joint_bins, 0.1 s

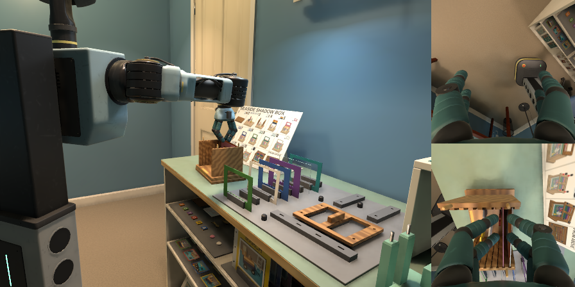R joints 83 40 -81 68 82 -92 75, 586 -278 969, 2 -1 -100, 67 -74 2, 12, tips 19 -15 130, 19 14 131, -19 14 131, -19 -14 130. L joints -2 103 21 106 108 -104 111, 385 422 1132, 0 0 -100, 0 -100 0, 112, tips 19 66 131, 19 -66 131, -19 -66 131, -19 66 131. Torso joints 714. Base. Camera -534 -638 1203, 92 33 -21, 34 -94 2

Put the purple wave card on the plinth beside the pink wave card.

128 129 128 129 128 127 128 32 128 127 128 128 128 128 128 128 128 128 128 128 128 128 128 128 128 128 128 255 128 128 128 128 128 128 128 128 128 128 128 128 128 128 128 128
